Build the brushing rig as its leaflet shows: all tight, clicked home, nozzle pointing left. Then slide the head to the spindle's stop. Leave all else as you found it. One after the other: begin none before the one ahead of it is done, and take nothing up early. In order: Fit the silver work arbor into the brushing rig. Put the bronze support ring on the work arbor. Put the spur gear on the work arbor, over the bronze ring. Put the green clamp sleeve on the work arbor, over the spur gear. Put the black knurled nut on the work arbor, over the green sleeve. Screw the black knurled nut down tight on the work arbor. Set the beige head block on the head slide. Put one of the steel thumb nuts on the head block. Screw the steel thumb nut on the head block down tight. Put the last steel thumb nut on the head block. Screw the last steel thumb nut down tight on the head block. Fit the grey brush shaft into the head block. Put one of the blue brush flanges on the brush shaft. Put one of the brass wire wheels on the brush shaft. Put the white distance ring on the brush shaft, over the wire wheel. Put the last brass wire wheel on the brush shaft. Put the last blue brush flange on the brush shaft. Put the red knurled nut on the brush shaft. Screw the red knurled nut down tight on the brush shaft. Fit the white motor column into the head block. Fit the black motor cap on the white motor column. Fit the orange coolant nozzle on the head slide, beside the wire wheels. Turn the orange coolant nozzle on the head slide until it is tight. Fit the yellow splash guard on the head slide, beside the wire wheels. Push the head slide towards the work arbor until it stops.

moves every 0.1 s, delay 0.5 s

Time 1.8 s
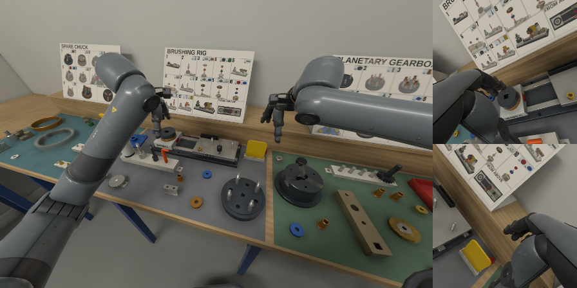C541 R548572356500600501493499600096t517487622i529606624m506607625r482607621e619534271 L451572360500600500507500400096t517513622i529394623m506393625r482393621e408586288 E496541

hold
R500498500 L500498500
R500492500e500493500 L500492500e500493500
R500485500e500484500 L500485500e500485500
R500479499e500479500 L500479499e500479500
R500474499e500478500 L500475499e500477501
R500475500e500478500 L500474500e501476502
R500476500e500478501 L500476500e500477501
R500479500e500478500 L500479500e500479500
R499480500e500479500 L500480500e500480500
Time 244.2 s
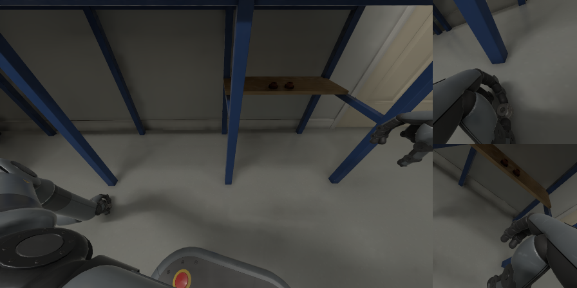C542 R611563317500600500509500600062t517507624i527586625m506586625r487540567e620526203 L356693337521597510557496418011t516474607i526436609m506456568r487460560e388565290 E515542

L499489500r500499499
hold
hold
hold
L500487499
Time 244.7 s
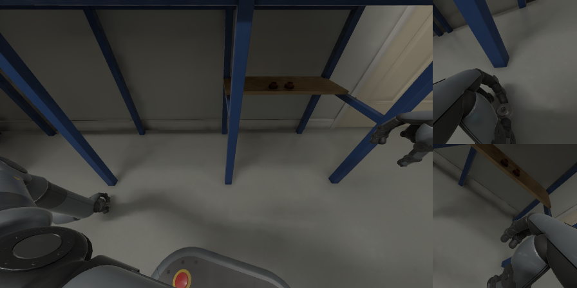C542 R611563317500600500509500600062t517507624i527586625m506586625r487540567e620526203 L356688337520597510557496418012t517474608i526435610m506456564r487459557e387560289 E515542

L500474497
L498467493t502495498i500507497
L498468486t502494498i499508496
L495469479t502493497i499509495
L494470474t502492497i499510495
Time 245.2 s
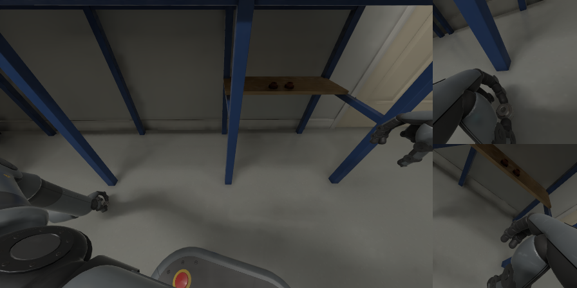C542 R611563317500600500509500600062t517507624i527586625m506586625r487540567e620526203 L356685337521597510557496418012t517474608i526435610m506455563r486458556e386557288 E515542

L494470472t502490496i499511494
L494471471t502489496i499512494
L494472471
L494473471
L495475475
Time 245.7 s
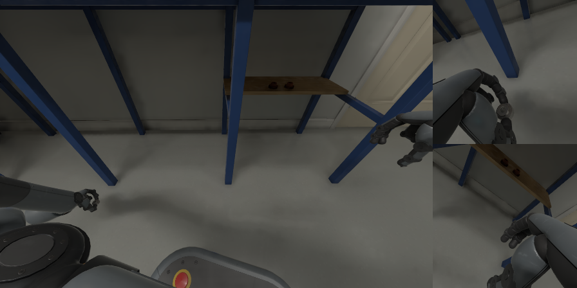C542 R611563317500600500509500600062t517507624i527586625m506586625r487540567e620526203 L354668329520598510557497418012t517474608i526436609m506455563r486458556e382542278 E515542

L496480481
L498489489
hold
hold
hold
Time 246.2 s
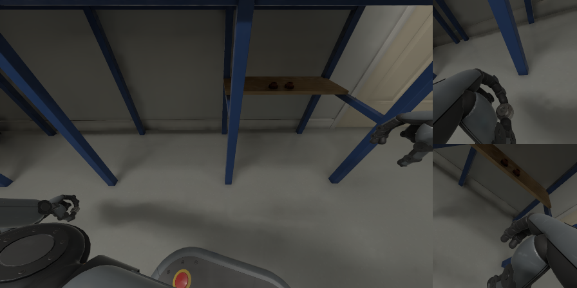C542 R611563317500600500509500600062t517507624i527586625m506586625r487540567e620526203 L351653314520597510557497418012t517473608i526436609m506455563r486458556e381529259 E515542

hold
R500498500 L500498500
R500495500e500496500 L500495500e500495501
R500492500e500491500 L500492500e500491502
R500489500e500487500 L500489500e499488502
R500486500e500485500 L500486500e500485501
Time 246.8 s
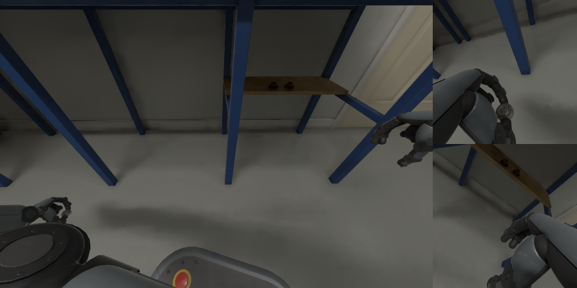C542 R611563317500600500509500600062t517507624i527586625m506586625r487540567e620526203 L350649310520597510557496418012t517473608i526436609m506455563r486458556e382525252 E515542

R500482500e500482500 L500482500e500482500
R500481499e500481500 L500480500e500480499
R500476500e500479500 L500476500e501478498
R501475500e500480501 L500474500e502476495
R501478500e500481501 L500476500e501478497
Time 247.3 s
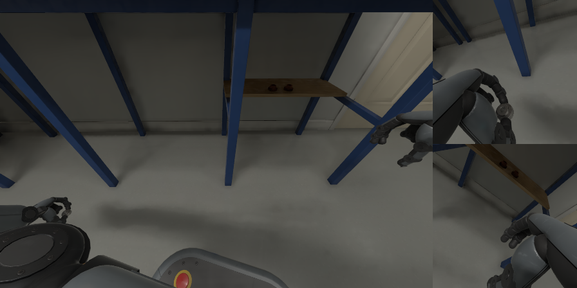C542 R611563317500600500509500600062t517507624i527586625m506586625r487540567e620526203 L350649310521597510557496418012t517473608i526436609m506455563r486458556e382525252 E515542

R500480500e500481500 L500480501e500480500
R499481500e500481500 L501482500e499481501
R500479500e500480500 L500479500e500479499
R500480500e500479500 L500479500e500480500
R500481500e500479500 L500480500e500480500
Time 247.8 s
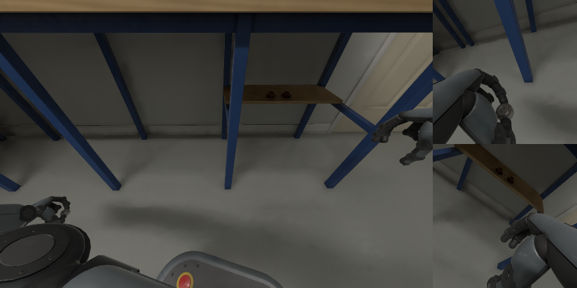C542 R611562317500600500509500600062t517507624i527586625m506586625r487540567e620525203 L350648310520597510557496418012t517473608i526436609m506455563r486458556e383524251 E515542

R500479500e500479500 L500479500e500479500
R500479500e500479500 L500479500e500479501
R500479500e500479500 L500479500e500479500
R500480500e500479500 L500480500e500480500
R500480500e500480500 L500480500e500480500
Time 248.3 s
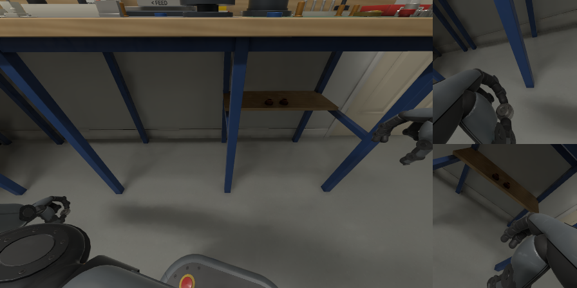C542 R611562317500600500509500600062t517507624i527586625m506586625r487540567e620527203 L350648310520597510557496418012t517473608i526436609m506455563r486458556e383525251 E515542

R500481500e500480500 L500480500e500480500
R500478500e500480500 L500479500e500479499
R500478500e500479500 L500478500e500479499
R500479500e500479500 L501479500e500479500
R500481500e500480500 L500480500e500480501
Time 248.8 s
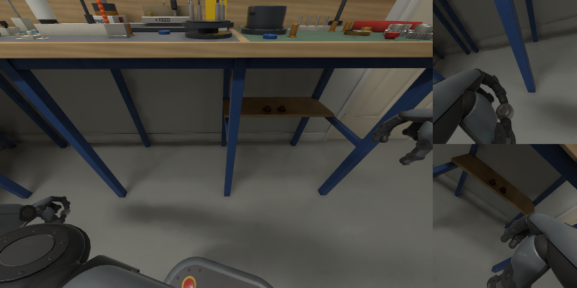C542 R611562317500600500509500600062t517507624i527586625m506586625r487540567e620527203 L350648310520597510557496418012t517473608i526436609m506455563r486458556e383525251 E515542

R500480500e500480500 L500480500e500480500
R500480500e500480500 L500480500e500480500
R500480499e500480500 L500480500e500480500
R500480500e500480499 L500480500e500480500
R500480500e500480500 L500480500e500480500
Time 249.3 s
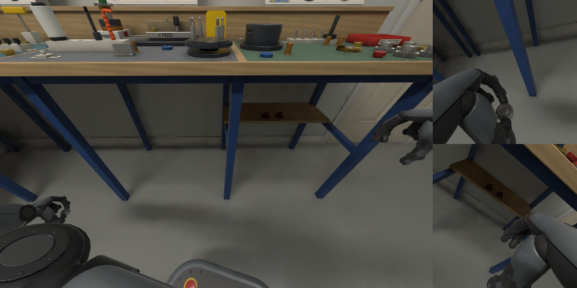C542 R611561317500600500509500600062t517507624i527586625m506586625r487540567e620527203 L350648310520597510557496418012t517473608i526436609m506455563r486458556e383525251 E515542

R500481500e500480500 L500480500e500480500
R500479500e500480500 L500479500e500479500
R501479500e500479500 L500479500e500479500
R500479500e500479500 L500479500e500479500
R500479500e500479500 L500479500e500479499
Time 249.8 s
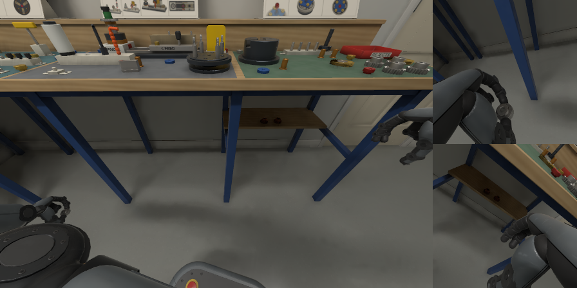C542 R611561317500600500509500600062t517507624i527586625m506586625r487540567e620526203 L350648310520597510557496418012t517473608i526436609m506455563r486458556e383524251 E515542

R500479500e500479500 L500478500e500479499
R500479500e500479500 L500478500e500479500
R500480500e500479500 L500480500e500479501
R500479500e500479500 L501479500e500479500
R500479500e500479500 L500479500e500479500
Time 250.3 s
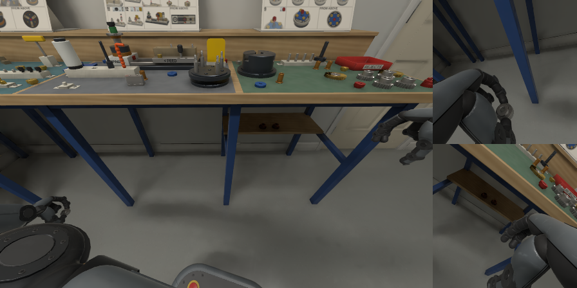C542 R611561317500600500509500600062t517507624i527586625m506586625r487540567e620527203 L350648310520597510557496418012t517473608i526436609m506455563r486458556e383525251 E515542

R500479499e500479500 L500479500e500479500
R500480500e500479499 L500479500e500479500
R500479500e500479500 L500479500e500479500
R500479500e500479500 L500479500e500479500
R500480500e500479500 L500480500e500479501
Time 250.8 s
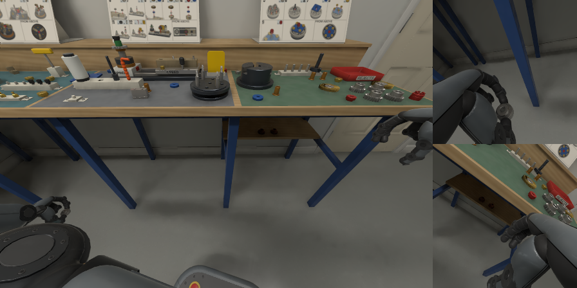C542 R611561317500600500509500600062t517507624i527586625m506586625r487540567e620527203 L350648310520597510557496418012t517473608i526436609m506455563r486458556e383525251 E515542

R500482500e500479499 L500482500e499481502
R501486500e500480499 L500485500e499483504
R501489500e500485499 L500489500e499487503
R500493500e500492500 L500493499e500492501
R500495500e500497500 L500495501
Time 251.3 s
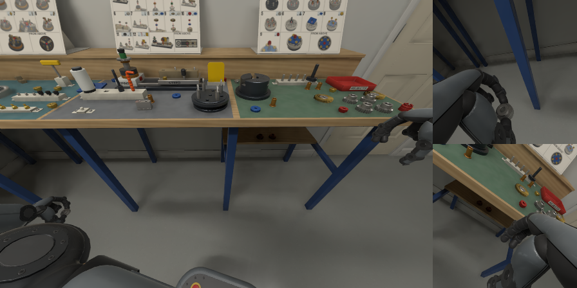C542 R611562317500600500509500600062t517507624i527586625m506586625r487540567e620527203 L350648310520597510557496418012t517473608i526436609m506455563r486458556e383525251 E515542

R500498500
L500499500
hold
hold
R500498499 L500498500
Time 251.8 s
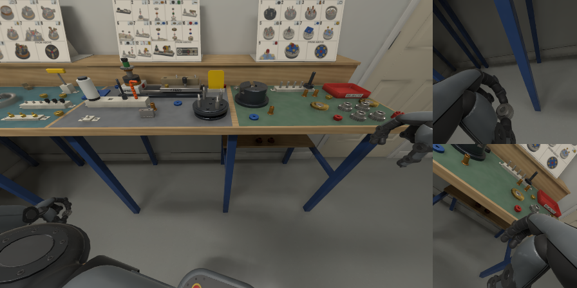C542 R611563317500600500509500600062t517507624i527586625m506586625r487540567e620526203 L350650310521597510557496418012t517473608i526436609m506455563r486458556e382525252 E515542

R500495499e500495500 L500494500e500495499
R500490500e500490500 L500489500e500490499
R500485500e500484500 L500485500t503490497i499513493e500485500
R500481500e500481500 L500481500e500481500
R500477500e500479500 L500476500e501477498
R500473500e500479501 L500472499e502475495
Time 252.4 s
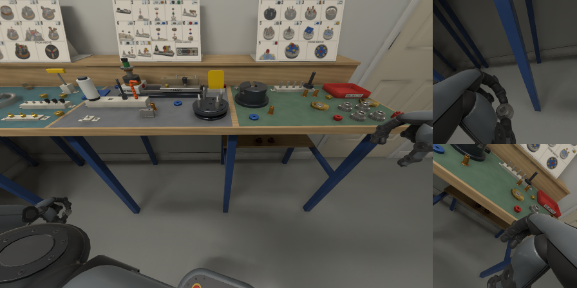C542 R611563316500600500509500600062t517507624i527586625m506586625r487540567e620526203 L350649310521597510557496418012t517473608i526436609m506455563r486458556e382525252 E515542

R501475500e500480501 L500475499e501477496
R500478500e500480500 L500479500e500480499
R500482500e500480500 L500482501e499481501
R500479500e500479500 L500479501e500479500
R500478500e500479500 L500479500e500479500
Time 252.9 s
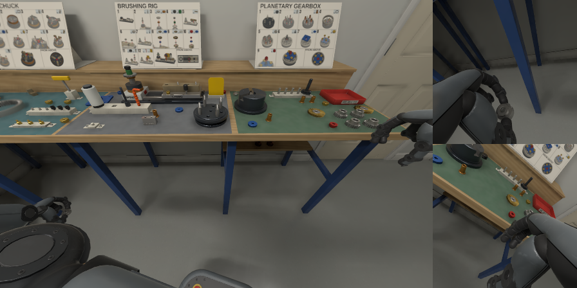C542 R611562317500600500509500600062t517507624i527586625m506586625r487540567e620527203 L350648310520597510557496418012t517474608i526436609m506455563r486458556e383526252 E515542

R500479499e500479500 L500478499e500479500
R500480500e500479500 L501479500e500479501
R500479500e500479500 L500479500e500479500
R500479500e500479500 L500479500e500479499
R500479500e500479500 L500479500e500479500
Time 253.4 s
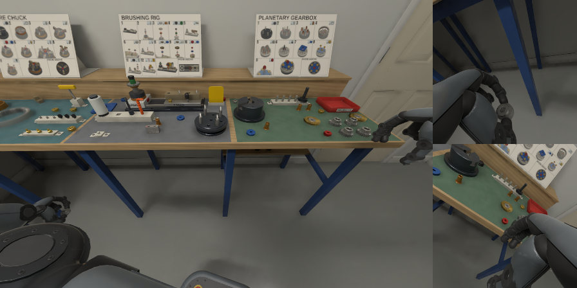C542 R611561317500600500509500600062t517507624i527586625m506586625r487540567e620527203 L350648310520597510557496418012t518474608i526436609m506455563r486458556e383525251 E515542

R500479500e500479500 L500479500e500479500
R500479500e500479500 L500479500e500479500
R500480500e500479500 L500479500e500479500
R500479500e500479500 L500478500e500478500
R500478500e500479500 L500478500e500478500
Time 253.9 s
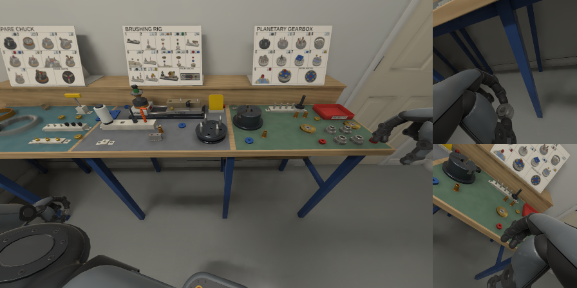C542 R611561317500600500509500600062t517507624i527586625m506586625r487540567e620527203 L350648310520597510557496418012t518474608i526436609m506455563r486458556e383525251 E515542

R500479500e500479500 L500479500e500479500
R500480500e500479500 L501480500e500480500
R500479500e500479500 L500479500e500479500
R501481499e500479499 L500480500e500480501
R501485499e500480499 L500484500e499482504
